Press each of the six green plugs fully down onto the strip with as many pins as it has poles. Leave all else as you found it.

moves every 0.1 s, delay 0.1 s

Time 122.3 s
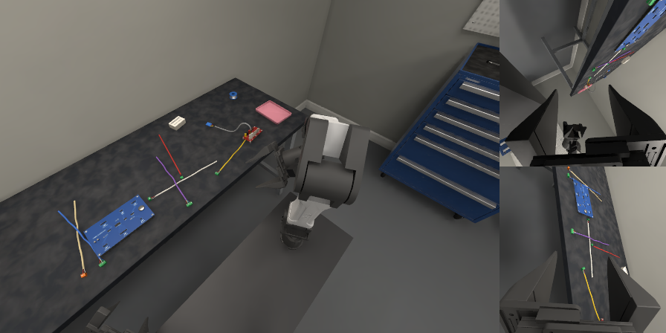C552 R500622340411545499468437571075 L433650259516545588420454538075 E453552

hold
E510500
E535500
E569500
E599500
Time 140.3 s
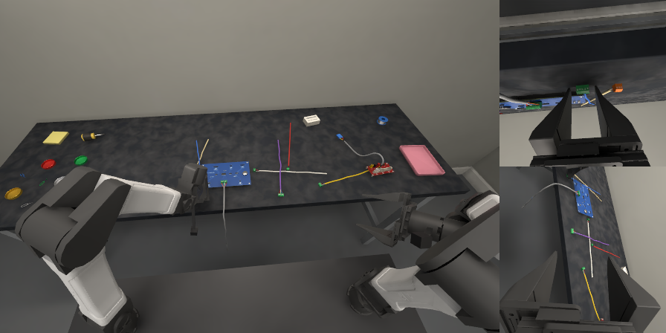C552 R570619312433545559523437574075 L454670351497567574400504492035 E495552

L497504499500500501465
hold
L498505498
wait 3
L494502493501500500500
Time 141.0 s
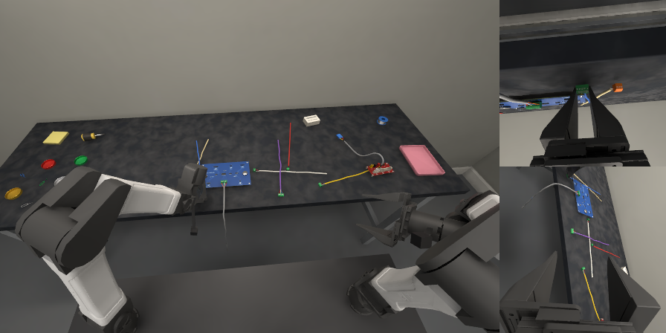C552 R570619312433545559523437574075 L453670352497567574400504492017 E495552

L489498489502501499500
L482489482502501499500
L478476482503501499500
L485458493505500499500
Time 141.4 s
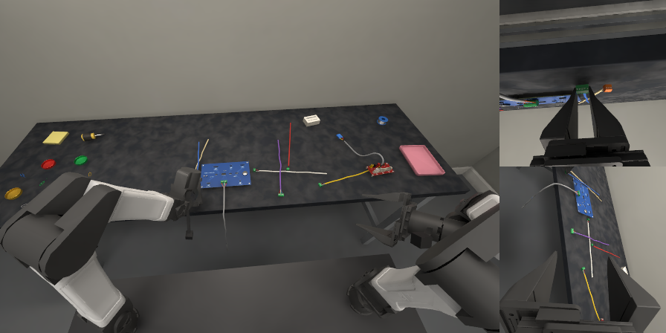C552 R570619312433545559523437574075 L448666346498564577400506493017 E495552

L495447506507500498500
L501445513507501498500
L501446518507501498500
L501445522507500498500
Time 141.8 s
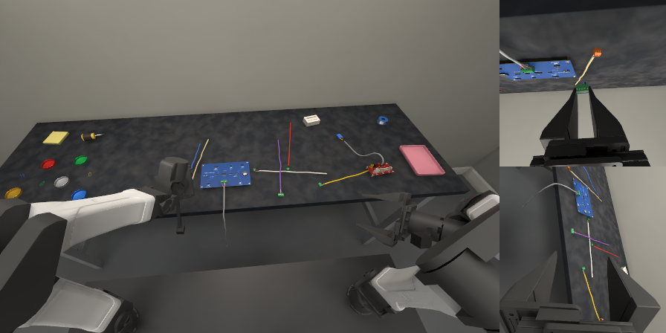C552 R570619312433545559523437574075 L447648350499559581401508493017 E495552

L501443525507500498500
L503447528506501499500
L505453531
L510459534503500499500
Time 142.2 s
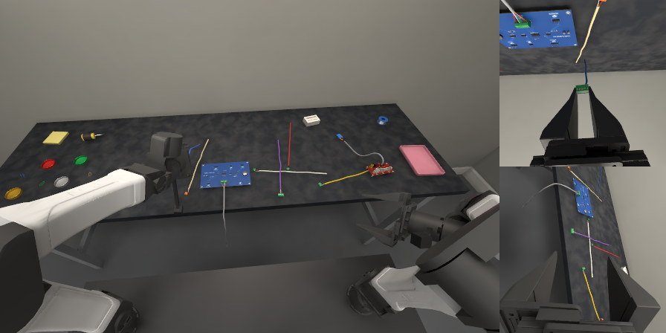C552 R570619312433545559523437574075 L448629359500553585401510494017 E495552

L516467535502499499500
L525479534501499499500
L532488534
L540495533499500499500
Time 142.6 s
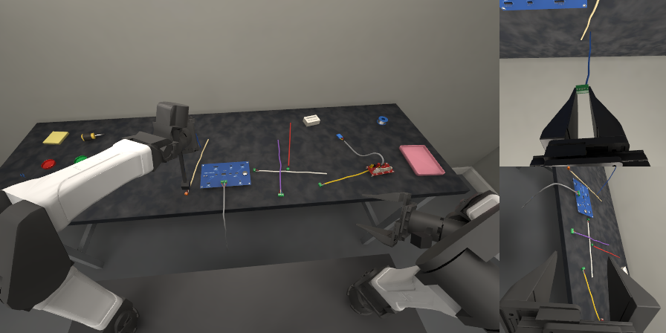C552 R570619312433545559523437574075 L457619373500550586401512494017 E495552

L543499530498500499500
L543504529497500500500
L543509528497500501500
L544515526496500501500
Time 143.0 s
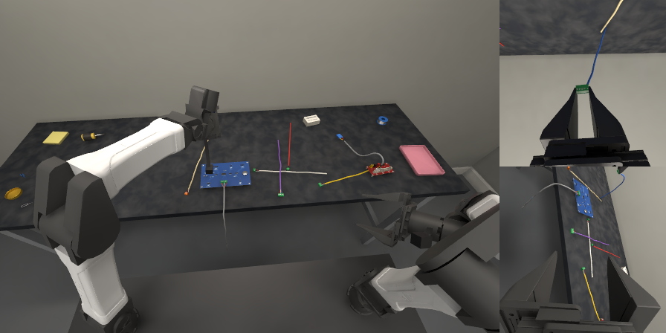C552 R570619312433545559523437574075 L473619385502552585401513494017 E495552

L544521524495500501500
L539532518494500502500
L531543510493500503500
L518555500492500504500
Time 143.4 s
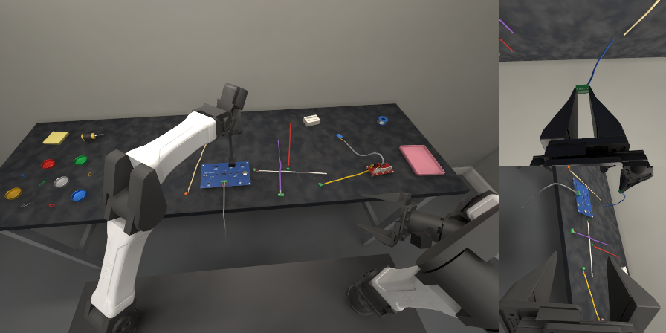C552 R570619312433545559523437574075 L488629392502557582401511494017 E495552

L508560494493499504500
L504560489494499504500
L505559487494499503500
L507556487495500503500
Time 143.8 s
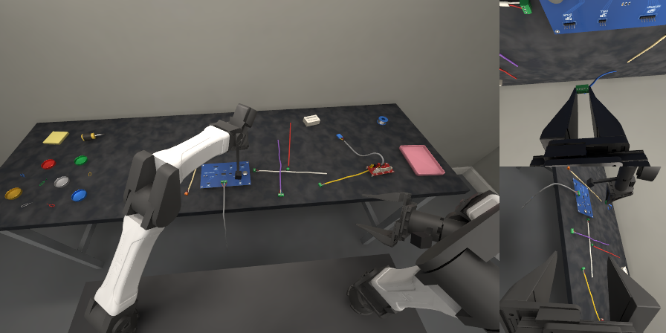C552 R570619312433545559523437574075 L491649389499564577400507493017 E495552

L507551488496500503500
L506540490
L505528494498499502500
L503517497
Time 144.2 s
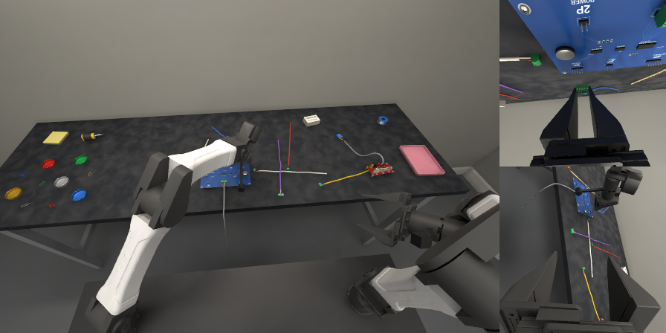C552 R570619312433545559523437574075 L493661386498566575400505494017 E495552

L502512498
hold
hold
L504505500501501499500
L505503501501503499500
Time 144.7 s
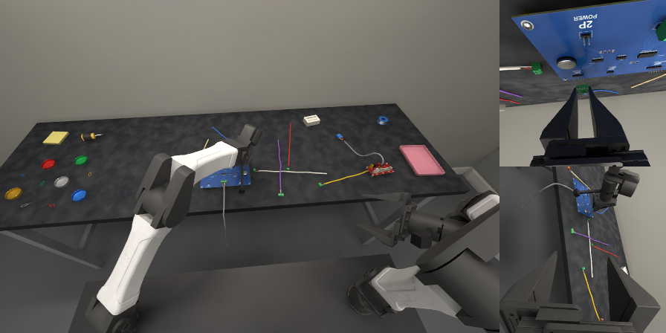C552 R570619312433545559523437574075 L493663386498566575400504494017 E495552

L506504499501503499500
L506504499501503499500
hold
hold
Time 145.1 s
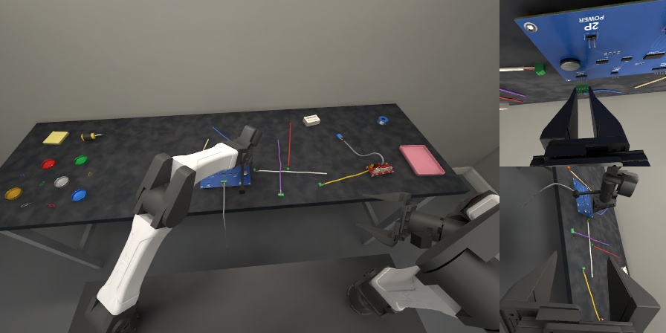C552 R570619312433545559523437574075 L494663387500565576400505496017 E495552

hold
L502503500499499500500
L501504501499498501500
L501504502499498501500
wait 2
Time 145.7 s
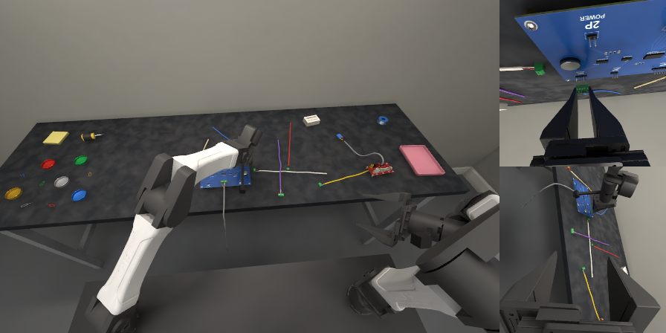C552 R570619312433545559523437574075 L494663387499566575400505494017 E495552

hold
L501508499
L501510499499500501500
L500512499498500501500
L500512498
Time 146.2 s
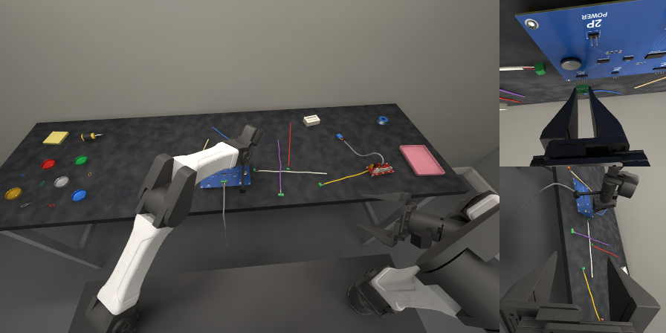C552 R570619312433545559523437574075 L494664387499566575400505494017 E495552

L501512497498500501500
L499515497498500502500
L499519495497500502500
L496522495496500503500
hold
L498522494
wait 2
L493538482490500505500
L489554469484501506500
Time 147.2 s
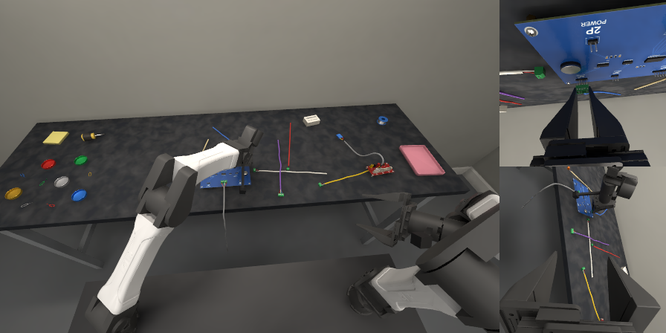C552 R570619312433545559523437574075 L494665386499567574400504494017 E495552

L483567457478501508500
L477580444472502511500
L472595432466503513500
L466609420461503514500
L461624408455504516500
L457636397450505518500
L456637395450505518500
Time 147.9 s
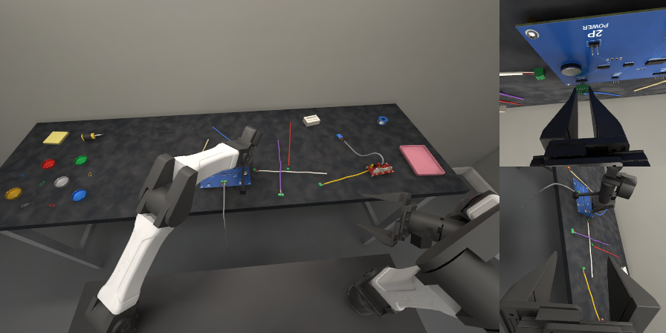C552 R570619312433545559523437574075 L494668386500569573400505495017 E495552

L456634396
L461617407456504517500
L465601418461503515500
L466586431467502513500
L472571442472502511500
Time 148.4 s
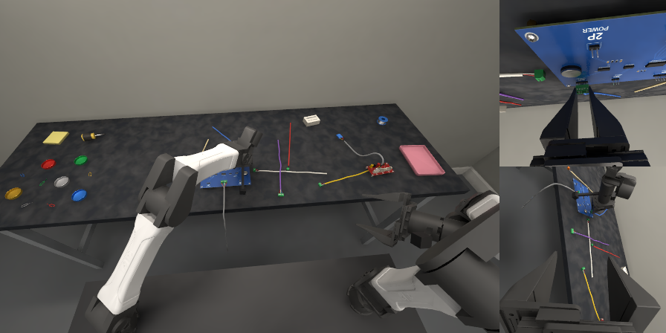C552 R570619312433545559523437574075 L495668386500568573400506495017 E495552

L479555453477502509500
L486540465483502507500
L491524476488501505500
L495509488493501503500
L500494500499500501500
L505482509504500499500
L507480511505500498500
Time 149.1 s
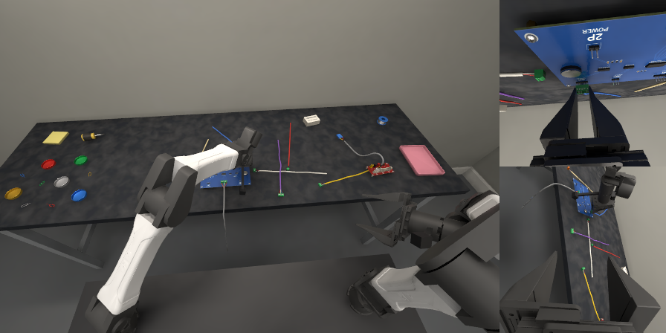C552 R570619312433545559523437574075 L494665387500566575400506495017 E495552

L507481511
hold
hold
hold
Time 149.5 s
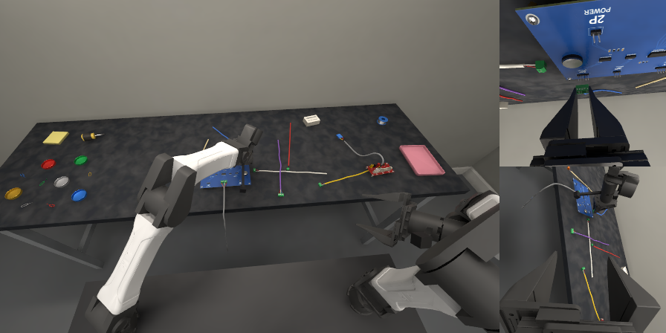C552 R570619312433545559523437574075 L495663388500565576400506495017 E495552

L504490504502500499500
L503490501501500500500
hold
hold
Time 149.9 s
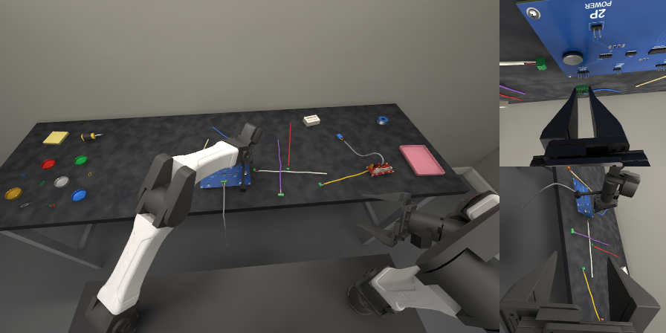C552 R570619312433545559523437574075 L495662388500566575400506495017 E495552

hold
L502493500501500500500
L502494499500500500500
hold
L502493499
L503492500501500500500
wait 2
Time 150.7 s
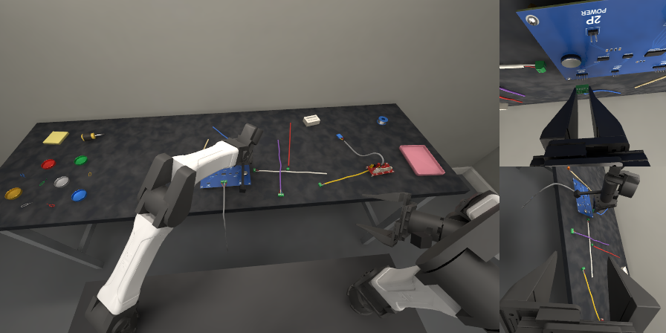C552 R570619312433545559523437574075 L494663387499567574400505495017 E495552

L503502500500500500500
L503511499499500501500
L502514498498500502500
L501514498
L500515497498500502500
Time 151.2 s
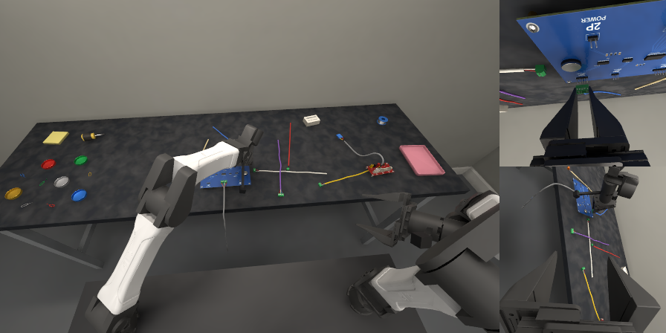C552 R570619312433545559523437574075 L495665387499567574400504495017 E495552

L500517495497500502500
L499521493496500502500
L498525492495500503500
L497525492
L497525492
hold
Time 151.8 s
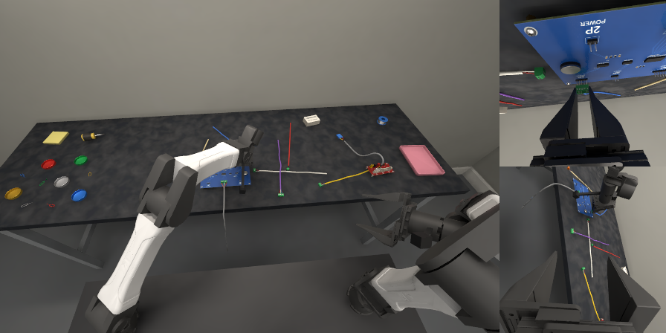C552 R570619312433545559523437574075 L494665387499567574400504495017 E495552

hold
L491539479489501505500
L485554466483501507500
L480569453477502509500
L474583440471502512500
L469597427465503514500
